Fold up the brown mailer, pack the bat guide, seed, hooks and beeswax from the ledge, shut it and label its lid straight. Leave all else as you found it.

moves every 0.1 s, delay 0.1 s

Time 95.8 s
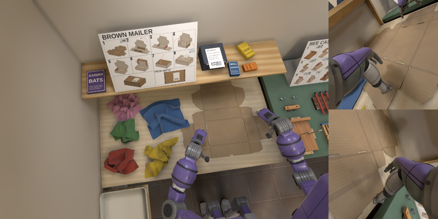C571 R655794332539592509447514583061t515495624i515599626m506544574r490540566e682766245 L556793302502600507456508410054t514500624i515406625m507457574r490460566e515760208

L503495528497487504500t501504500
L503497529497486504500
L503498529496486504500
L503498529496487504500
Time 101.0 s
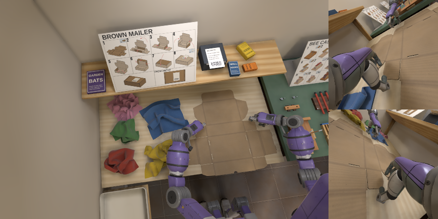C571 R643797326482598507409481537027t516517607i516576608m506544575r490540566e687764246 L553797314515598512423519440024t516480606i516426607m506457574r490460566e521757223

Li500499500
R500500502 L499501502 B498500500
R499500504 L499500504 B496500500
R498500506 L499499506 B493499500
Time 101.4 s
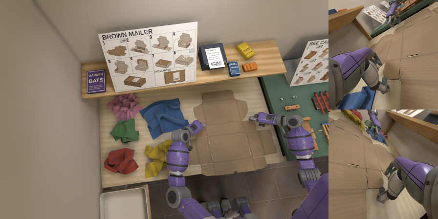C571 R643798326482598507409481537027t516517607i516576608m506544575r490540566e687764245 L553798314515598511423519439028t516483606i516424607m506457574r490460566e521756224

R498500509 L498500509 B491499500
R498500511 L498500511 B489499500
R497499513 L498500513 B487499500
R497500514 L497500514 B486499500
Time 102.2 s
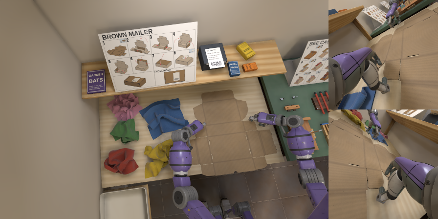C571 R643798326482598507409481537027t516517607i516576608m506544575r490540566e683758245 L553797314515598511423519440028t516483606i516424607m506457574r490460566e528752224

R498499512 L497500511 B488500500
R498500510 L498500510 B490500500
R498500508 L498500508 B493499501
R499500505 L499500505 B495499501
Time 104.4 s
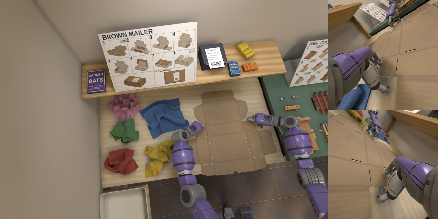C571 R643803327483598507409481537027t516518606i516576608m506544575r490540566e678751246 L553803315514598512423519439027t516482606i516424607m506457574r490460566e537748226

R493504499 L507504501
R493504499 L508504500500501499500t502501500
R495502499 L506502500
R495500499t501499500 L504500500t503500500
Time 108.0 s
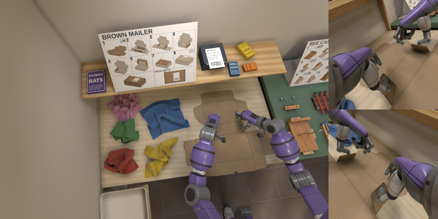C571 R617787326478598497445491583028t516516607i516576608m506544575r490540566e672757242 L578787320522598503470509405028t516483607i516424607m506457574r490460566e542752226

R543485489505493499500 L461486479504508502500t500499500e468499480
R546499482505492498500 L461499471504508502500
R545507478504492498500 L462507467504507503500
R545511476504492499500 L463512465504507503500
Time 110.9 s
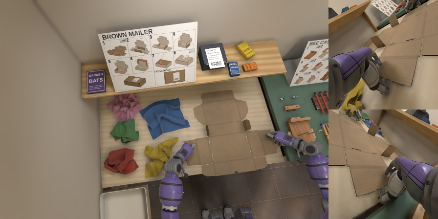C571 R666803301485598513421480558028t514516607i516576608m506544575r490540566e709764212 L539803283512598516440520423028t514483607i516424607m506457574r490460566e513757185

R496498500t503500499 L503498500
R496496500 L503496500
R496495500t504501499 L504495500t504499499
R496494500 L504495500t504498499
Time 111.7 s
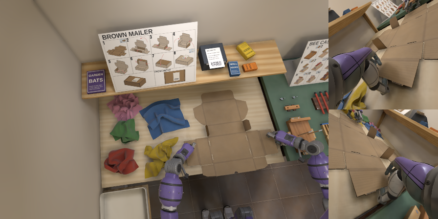C571 R666799301484598513420479557029t513516607i516576608m506544575r490540566e710763212 L539799283512598516439520423029t515484607i516424607m506457574r490460566e512756185

R489489499499499500500t507502498 L511489501500501499500
R485488498499497500500 L514488501499503499500
R482488498499496500500t508502498 L518487502499504499500t506497498
R477488496499494500500 L522487502499506500500t507497498
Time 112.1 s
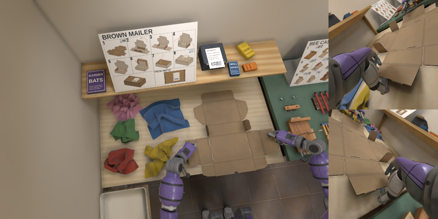C571 R664793300484598512418480554028t514517607i516576608m506544575r490540566e711762213 L541794283512598516437520425028t514484607i516424607m506457574r490460566e511754186

R473490495499493500500 L527489502499507500500
R468494495498492500500t507501498 L531493503499508500500
R466499494498491499500t506499499 L533499502498509500500
R465504493498490499500 L535504502498510501500
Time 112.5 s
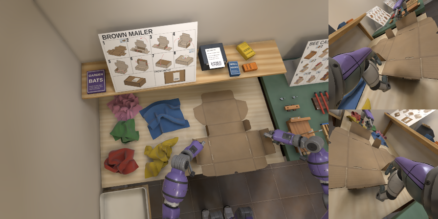C571 R656787299484598510413482546024t518521605i516576608m506544575r490540566e709760218 L549787284512598514430518431024t518479605i516424607m506457574r490460566e512753191

R466508493498490498500t503495501 L535508502498510501500t503504501
R467512492499490498500t502493502 L534512501499511501500t502506502
R468512494500489499500t500495501 L532513501500512501500t500505501
R471516493499489499500t499496501 L529516501499512502500t499504501
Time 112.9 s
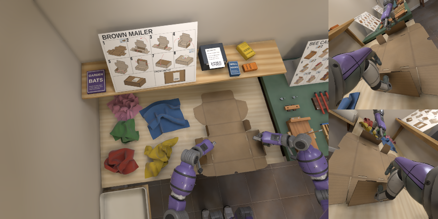C571 R640790295486599505406485531027t521518606i516576608m506544575r490540566e703761224 L565790285512599509419515444027t521482606i516424607m506457574r490460566e517755199

R473521494499488498500t499497500 L527521501499512502500t498502500
R479522496500491498500t498499500 L522522501499509501500t498501500
R487519498500496499500t497500499 L513519501t497500499
R493513499t497500499 L507513500
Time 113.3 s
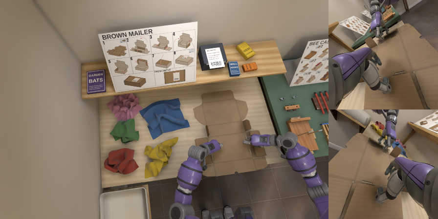C571 R630798293489599502402488517030t519515607i516576608m506544575r490540566e695763227 L575798285511599505411512456029t518484607i516424607m506457574r490460566e524758205

R497506499t497501499 Lt498500499
R503495500 L497495500
R510481501t498501499 L490481499t499500500
R517471503 L482471498
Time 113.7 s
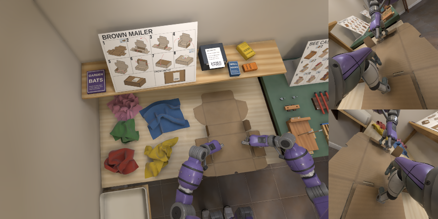C571 R630798293489599502402488517028t516517607i516576608m506544575r490540566e694764227 L575798285511599505411512456028t516483606i516424607m506457574r490460566e525759205

R523468504 L477468497
R522468500500503502500 L481470501499502501500t499507505i499494505
R515466495502510504500 L492470510499507503500t499514512i499489514
R502475482502514505500t501500500 L508481517499510504500t499515516i499485517
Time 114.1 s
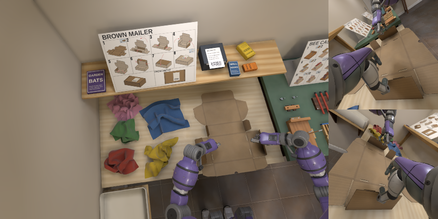C571 R639784293487599503403486520027t515517606i516576608m506544575r490540566e701759228 L567785285510599505410511458033t515487610i516420611m506457574r490460566e520754205

R490490468502514505500e512515466 L524498521498509504500t500513512i500487511
R481501458503514505500e507521458 L533512524498509504500t501506506
R477507456503514505500e502522456 L535517524499509504500t502503502i500497501
R474511457503514506500e496523455 L531524520500509504500i500499500
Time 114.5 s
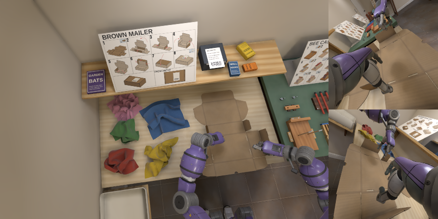C571 R634780279482598511411479540027t516517606i516576608m506544575r490540566e706764215 L577785294505600501404505472056t515502624i515404625m506457574r490460566e528750219

R472514461503513506500e487524454 L521533514500509504500t499501500
R471516463502513505500e478524451 L512530508500507503500
R471517463502514505500 L505515503500503502500
R476524470503514505500
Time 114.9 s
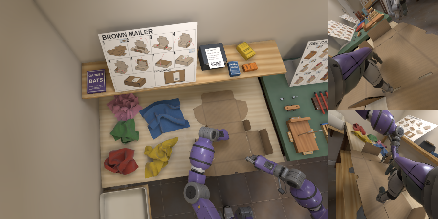C571 R622786263477595519423470556027t516517606i516576608m506544575r490540566e701774195 L585797299500600500402500483057t515503625i515404625m506457574r490460566e541749228

R485534481504514505500
R492533491503511504500
R497519496501506502500
hold
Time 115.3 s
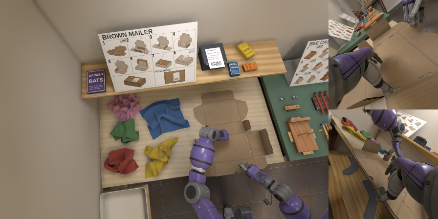C571 R616798256474593527436463567027t516517606i516576608m506544575r490540566e691779172 L585797299500600500402500483058t515503625i515404625m506457574r490460566e542749228

hold
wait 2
R501514501 L500506499
R502526502 L500512499
R501521508 L500514499
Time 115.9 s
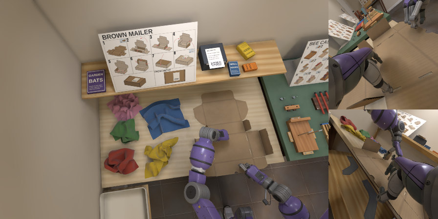C571 R616801256474593527437463568027t516517606i516576608m506544575r490540566e690779171 L585798299500600500402500482058t515503625i515404625m506457574r490460566e542749228

R499508514 L500513499
R498500512 L500513498
R499496506 Lt500499500
R499490502
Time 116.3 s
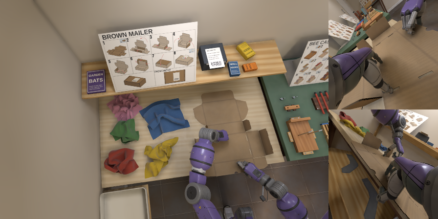C571 R616806260474593527437463568027t516517606i516576608m506544575r490540566e690779174 L585799299501600501402501482058t515504624i515405625m506457574r490460566e542750228

R500485502 Li500498500
R500483504499501499500 Lt501498500
R500482506498502498500 Lt501497500
R499481509497504497500 Lt501497501i500497500
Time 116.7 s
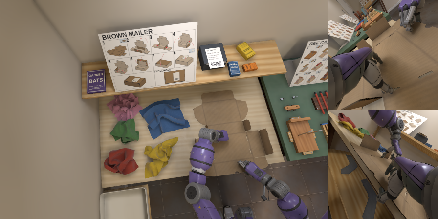C571 R616802260474593527437463568028t516517607i516576608m506544575r490540566e689780175 L585799299501600501402501483058t515504624i515405625m506457574r490460566e542750228

R499480513495505497500
R498480519494506497500 L499515498t501496501
R497481524494507496500e481504536
R497485528494508495500t499503498e486501543 Li501496500
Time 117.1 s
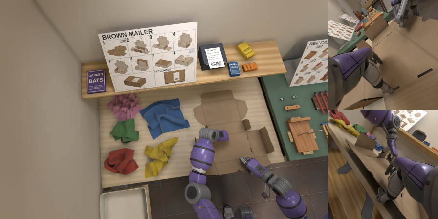C571 R616793264480595523440470574029t517516607i516576608m506544575r490540566e683782182 L585799299500600501402501482058t515504624i514405626m506457574r490460566e542750228

R497489530494508495500e491497548
R496495532493508495500t498504498e492493547 Li502497499
R496500533493507495500e488492540 Lt500496501i502498500
R496505532495506496500e491491534 Lt500490502i502507502m500500499r500500498
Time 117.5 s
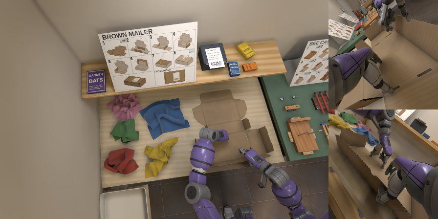C571 R615789275489598516448481583028t516517607i516576608m506544575r490540566e678781200 L585799299500600501402500482059t515503624i513402626m506457574r490460566e542750228

R496509528497504497500e498491528 Lt501482502i502517503m501500497r500500497
R497513524498502498500e500493519 Lt501477501i502523503
R498513518 Lt502466499i503534501m500500497r500500497
R500510511t499500500 Lt502461497i503538499m500500497r500500497
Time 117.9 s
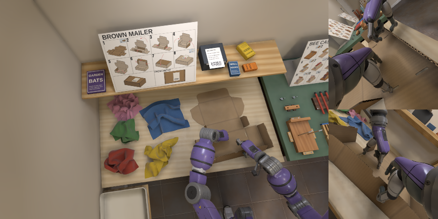C571 R614792286494599511452488587026t516519606i516576608m506544575r490540566e676778212 L586799299499600501402500482057t515501625i514403626m506457572r490460564e543750228

R501504504t499499500 Lt502472497i503530499m500500497
R502495492 Lt501493499i502515498m500500497r500500497
R503488479t499499500 Lt499533501i501482498m500500505r500500505
R504485469 Lt498534501i501478497
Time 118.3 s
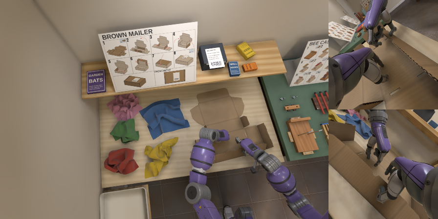C571 R614793288494599511452488587026t516519606i516576608m506544575r490540566e676778212 L587799299502600502402503483014t516468623i514421628m506457568r490460561e543750228

R507485466500499500500t500499500 Lt498536500i501476496
R517482474499492500500 Lt499539498i501491498
R529480482498485499500 Lt500539496i500502500m500500501
R540489489498481498500 Lt500536494
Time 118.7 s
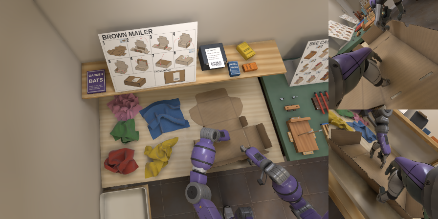C571 R617786275494599511451487586027t515518606i516576608m506544575r490540566e681779207 L587799299501600501402501483039t515482625i515399624m506457574r490460566e543750228

R548500492498479498500t501500500 Lt501524493i500504501
R552505492498479499500 Lt500497501i499508502
R550505493498481499500 Lt500488504i500510503
R532503496498489500500 Lt501483505i500512503
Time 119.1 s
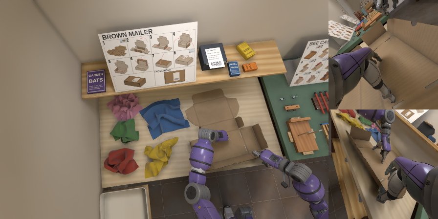C571 R637782270494600507426490567027t516517606i516576608m506544575r490540566e703771204 L585800299502600501402502483079t515521619i515396623m506457574r490460566e542750227

R512501499499496500500 Lt501483504i500513503
R501501501 L499510499t502482503i500514503
Lt502481502i500515503
Lt501482501i500516503
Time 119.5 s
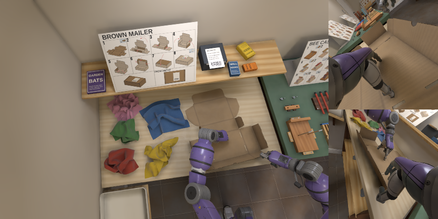C571 R645783268493600506420491559027t516518606i516576608m506544575r490540566e711767201 L585800299501600501402501483071t515513622i515397624m506457574r490460566e542750227

Lt500484500i500516502
Li501516502
R500501502 Li501516502
Lt499493500
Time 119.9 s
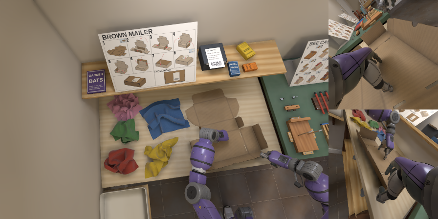C571 R645783269493600506420491559027t516518606i516576608m506544575r490540566e711767201 L585799299500600501402500483055t517499624i514402625m506457574r490460566e543750228

R499501502 Lt498494500i501515502
Lt498495500
Lt498496501
R498505507499499500500
R494513516500498500500 Lt498495501i502513501
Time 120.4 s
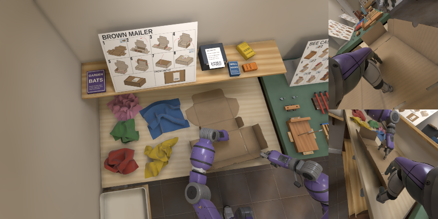C571 R645783269493600506420491559027t516518606i516576608m506544575r490540566e711767201 L586799299500600501402501482055t516501624i514405626m506457574r490460566e543750228

R490519522500497500500
R489521523500497500500 Lt497495501
R491522521500497500500 Li502511502
R493526517500496500500 Lt497495501
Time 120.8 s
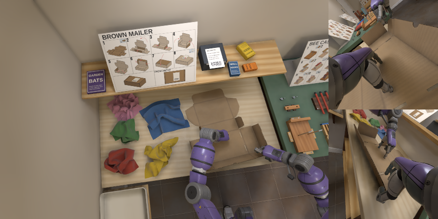C571 R641791277493600505417491556027t516518606i516576608m506544575r490540566e706768206 L586799299500600501402501482056t516502624i514406625m506457574r490460566e543750228

R495529511500496500500 Li503510501
R496531507501497500500e491507497 Lt496496500
R497523509500498500500e491505501 Li502509501
R495506516500498500500e490501512 Lt496496500
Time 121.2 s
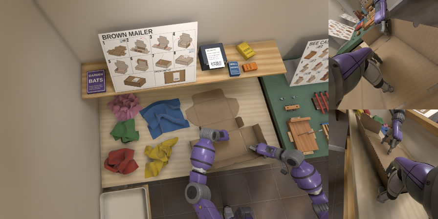C571 R639801281493600504415491551027t516517606i516576608m506544575r490540566e702770208 L586799299500600501402501482055t516502625i515406625m506457574r490460566e543750228

R492493521501495500500 Lt496497500
R488491519502490499500 Li503509501
R484490516503486498500t499500500 Li503508501
R480491511503484498500 Lt495498500
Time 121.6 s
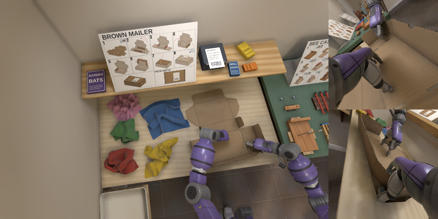C571 R636801289493600506410491542027t516517606i516576608m506544575r490540566e698769215 L586799299500600501402501482055t516501624i515406625m506457574r490460566e542750228

R476492508504483498500
R474494504505482499500 Li502507502
R474496500504482499500
R474498496502482500500 Lt494499500
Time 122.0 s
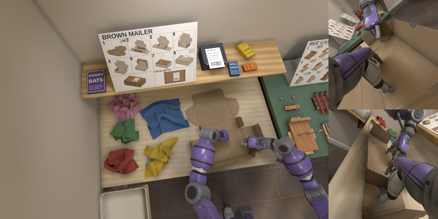C571 R626797291493599510402491516027t515517606i516576608m506544575r490540566e693766225 L586799299501600501402501482055t516501624i515405626m506457574r490460566e542750228

R477499494500483500500t501500500 Li502506501
R482501493498487500500
R486502493497490500500 Lt494500500i502505501
R487502493497491500500m500499499
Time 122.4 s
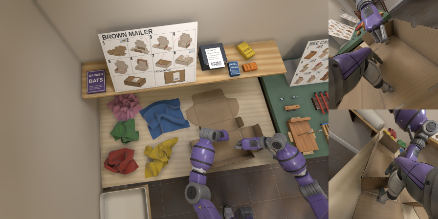C571 R617797288491599508401492494030t515515607i516576608m506545575r490540566e687765230 L586799299501600501402501481055t516501625i515406626m506457574r490460566e542750228

R485504490495492500500t501503499m500498499 Li502504501
R481506486492494500500
R482508483491496500500t501503499 Lt493501499i502503500
R487509482491499499500t501502499
